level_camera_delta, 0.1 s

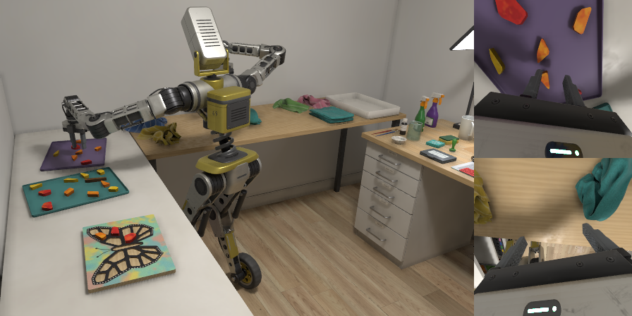R -70 493 2159, 0 100 0, 70 0 71, 110. L -731 689 1733, 1 100 0, 97 -1 -26, 42. Base. Camera 750, 1 39 92, 100 -1 0

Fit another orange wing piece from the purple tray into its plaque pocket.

R500500500 L485509531500516501500
